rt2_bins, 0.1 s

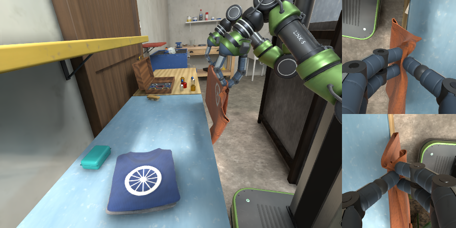R 387 -338 232, 8 1 -100, -99 -14 -8, 0, tips 0 -8 144, 12 4 146, -12 3 146. L 337 41 231, 9 0 -100, 99 14 9, 0, tips 0 13 145, 12 -4 147, -12 -4 146. Base. Camera 393 623 389, 23 -87 -43, -97 -22 -6

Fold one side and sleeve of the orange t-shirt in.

0 128 128 120 128 128 128 255 128 128 128 128 128 128 128 128 128 128 128 121 128 128 128 255 128 128 128 128 128 128 128 128 128 128 128 128
